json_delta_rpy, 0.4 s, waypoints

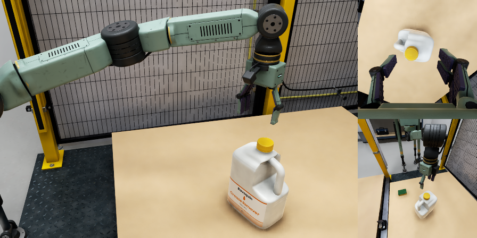R 909 -42 538, 0 -1 -100, -54 84 -1, 84. Camera 533 -704 953, 19 84 -51, 97 -23 0

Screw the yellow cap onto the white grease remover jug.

{"done": true}
